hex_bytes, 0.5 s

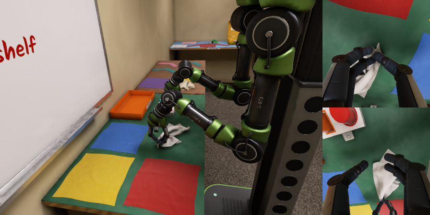R 38 512 994, 0 100 -1, 94 0 -35, 32, tips 0 -25 145, 12 24 147, -12 24 147. L -43 568 759, 1 100 0, -99 1 12, 0, tips 0 4 145, 12 -14 145, -12 -8 147. Base. Camera 614, -3 46 89, 100 6 0

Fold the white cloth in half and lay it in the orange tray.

800800800800800800C0780080080080080080080080080097686D7E27F37F37A8FF1800800800800800800800800800800800800
